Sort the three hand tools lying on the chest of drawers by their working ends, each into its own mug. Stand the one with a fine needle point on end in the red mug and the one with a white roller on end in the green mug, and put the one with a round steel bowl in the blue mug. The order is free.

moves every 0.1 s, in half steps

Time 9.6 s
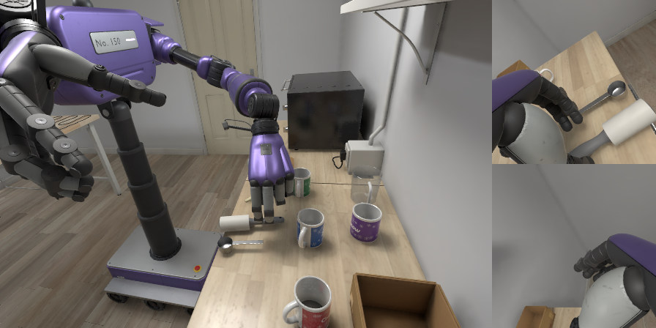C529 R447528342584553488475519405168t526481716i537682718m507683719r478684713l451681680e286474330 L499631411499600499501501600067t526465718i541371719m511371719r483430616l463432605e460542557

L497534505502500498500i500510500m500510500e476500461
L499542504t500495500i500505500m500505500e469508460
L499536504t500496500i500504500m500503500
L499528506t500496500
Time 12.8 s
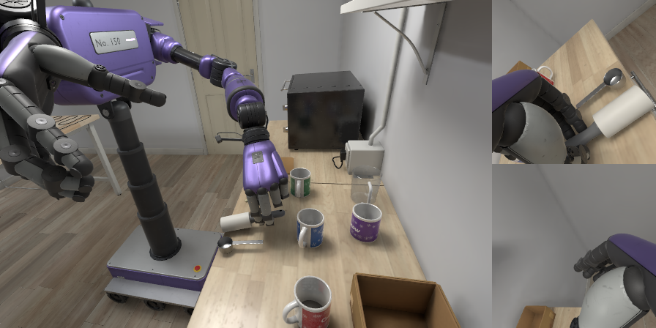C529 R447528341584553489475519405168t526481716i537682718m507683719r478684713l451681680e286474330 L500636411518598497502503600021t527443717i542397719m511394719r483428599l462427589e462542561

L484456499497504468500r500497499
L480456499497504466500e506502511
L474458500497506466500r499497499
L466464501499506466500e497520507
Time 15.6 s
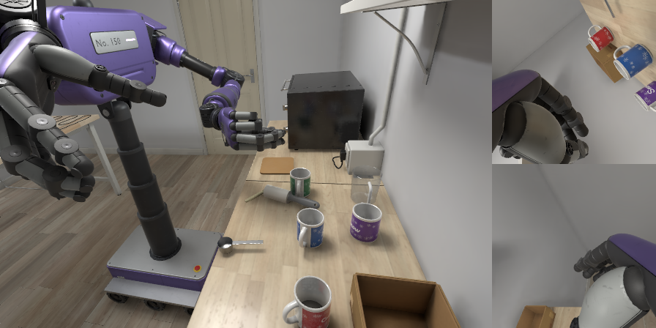C529 R447528342584553489475519405168t526481716i537682718m507683719r478684713l451681680e286474330 L518582446597501477523500597003t526434718i541404720m511405719r482429616l463432605e467565614

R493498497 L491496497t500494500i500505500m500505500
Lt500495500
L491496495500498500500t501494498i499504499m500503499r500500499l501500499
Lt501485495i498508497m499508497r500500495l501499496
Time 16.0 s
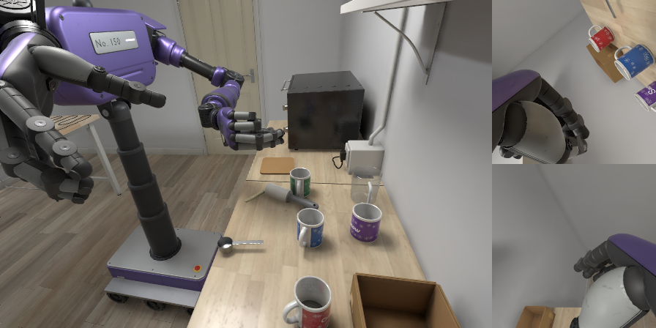C529 R447528341584553488475519405168t526481716i537682718m507683719r478684713l451681680e286474330 L516582445597501478522500597000t526428718i542409720m511409719r482429616l463432605e467565613

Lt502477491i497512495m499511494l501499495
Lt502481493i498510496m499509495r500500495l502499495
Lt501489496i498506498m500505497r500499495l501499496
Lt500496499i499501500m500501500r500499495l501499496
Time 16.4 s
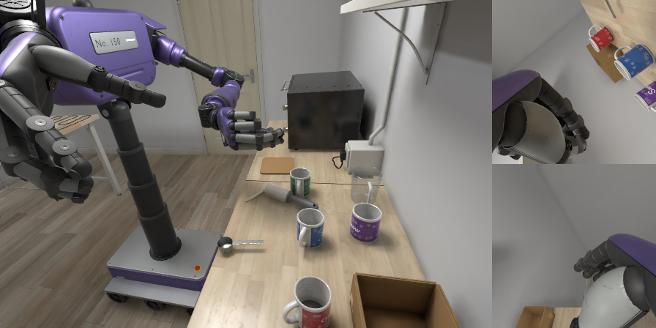C529 R447528341584553488475519405168t526481716i537682718m507683719r478684713l451681680e286474330 L516582445597501478522500597000t526426716i541410719m511410718r483429608l463430598e467565613

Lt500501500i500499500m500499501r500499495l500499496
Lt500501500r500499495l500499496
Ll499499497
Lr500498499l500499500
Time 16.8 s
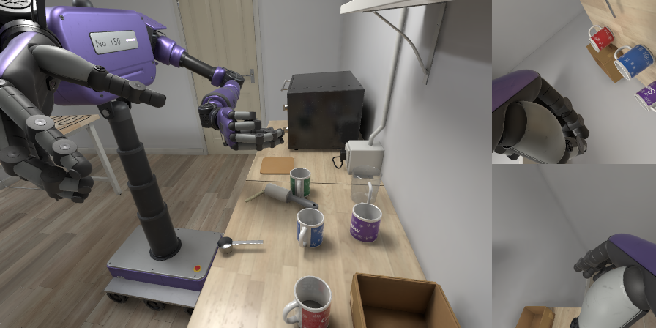C529 R447528341584553488475519405168t526481716i537682718m507683719r478684713l451681680e286474330 L516582445597501478522500597000t526428717i542409719m511410719r483428603l462429593e467565613

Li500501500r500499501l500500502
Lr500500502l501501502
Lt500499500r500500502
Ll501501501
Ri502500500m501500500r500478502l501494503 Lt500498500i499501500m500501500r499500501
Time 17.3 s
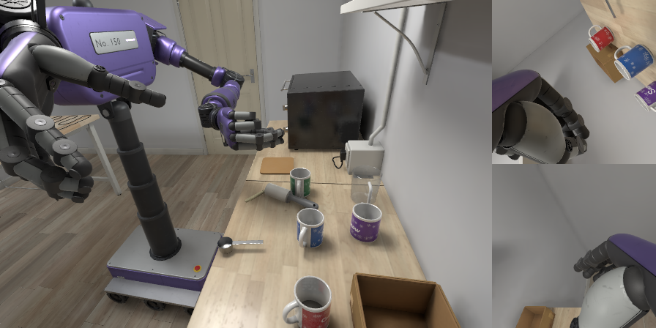C529 R447528341584553488475519405168t526481716i537682718m507683719r478684713l451681680e286474330 L516582445598501478522500598000t526428717i542409719m511410719r483428605l462430595e467565613

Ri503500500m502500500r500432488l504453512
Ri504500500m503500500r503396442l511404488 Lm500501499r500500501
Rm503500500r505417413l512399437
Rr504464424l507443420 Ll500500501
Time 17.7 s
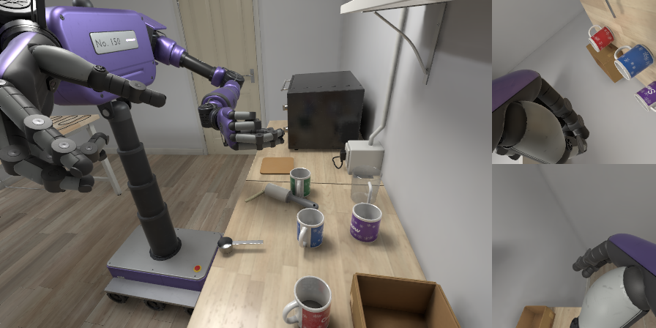C529 R447528341584553489475519405168t526481716i541682718m510683719r480586675l459599681e286474330 L516582445598501478522500598000t526428717i541409720m511410719r483428606l462430596e467565613

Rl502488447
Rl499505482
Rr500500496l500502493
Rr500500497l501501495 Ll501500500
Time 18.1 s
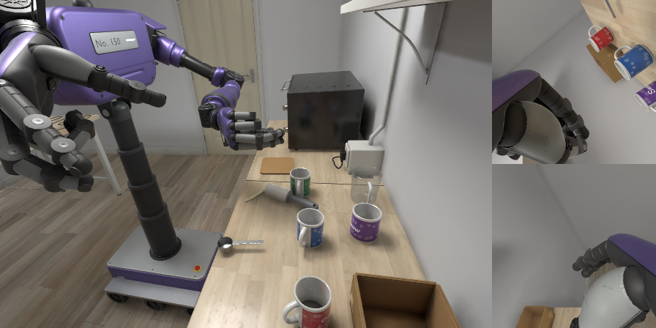C529 R447528341584553488475519405168t526481716i541682718m511683719r483570618l462569609e286474330 L516582445598501478522500598000t526428717i541409720m511410719r483428606l462430597e467565613

Rl501500497
Rl501500498
R496498503500500500500t500505502i500491501m500494500 L497498505t500500499i500500499m500499500
R501500504504502499500t500512502i500485501m500488500 L498494512t500510501i501491501m500489501r500501503l501501502
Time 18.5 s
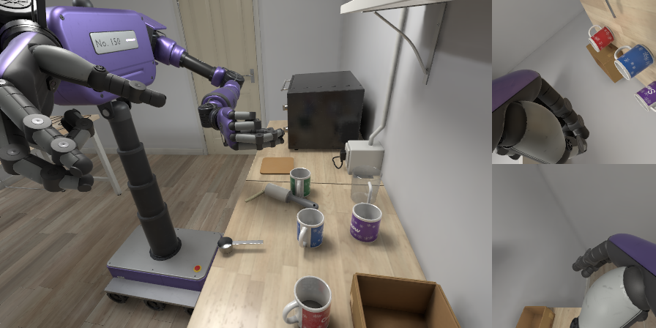C529 R447528341584553488475519405168t526483717i541679719m511682719r483570616l463569605e286474330 L516582446598501478522500598000t526428717i541409719m511409719r483428606l462430597e467565613

R503504504506506501500t500512501i500487500m500488500e571614462 L499492518t500525501i503478501m500480501r499501503l500500503
R502506502506508501500t500513500i500489500m500488500 L499490520t501526501i500475501m500475500r499500504l500499505
R502506502506508501500t500510500i500488500m500488500 L499490520t500524500i499476499m500482499r500500504l500500503
R502510502508508501500t500511500i500488500m500488500 L499488522t500512500m500485500r500500504l500500503
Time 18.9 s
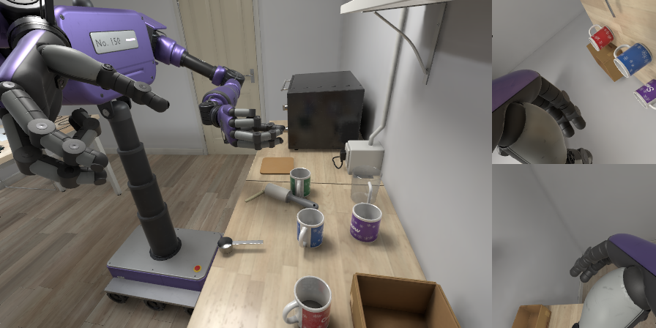C529 R448529342583555487470523407140t527498718i541663719m511667719r483570616l463569605e294486326 L517581449597501477523500597040t527452718i542386720m511386719r482428611l462430601e468564618

R503512504510510500500t500512500i500489500m500488500 L498486527r500500503l501501502
R509514509510512500500t500511500i500488500m500488500 L497484533r500501503e506488525
R514514510510512500500t500510500i500488500m500488500e636690503 L500484538l501501501e507486531
R514516514512512500500t500510500i500488500m500488500e625630509 L502482538l501501501e505488532
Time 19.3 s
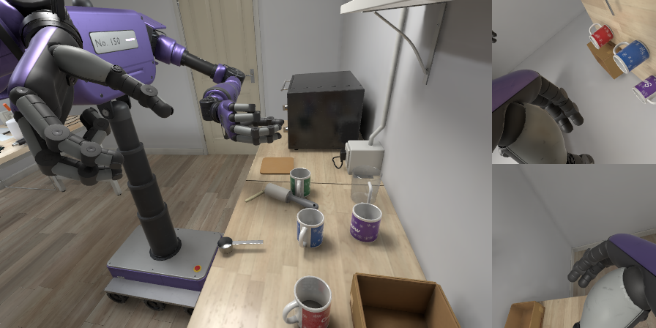C529 R450532344580558485462530413107t527513718i541644719m511649719r483570616l463569605e311516323 L516578456597501477523500597059t526461718i541375719m511375719r483429615l462431604e469562625

R512512514510512500500t500510500i500488500m500488500e603574508 L502484538e503492530
R508506513508510501500t500510500i500488500m500488500e580530506 L497484535e502492526
R507504507508508501500t500510500i500488500m500488500e561500502 L497486531
R505506505508508501500t500510500i500488500m500488500e549488500 L498488529
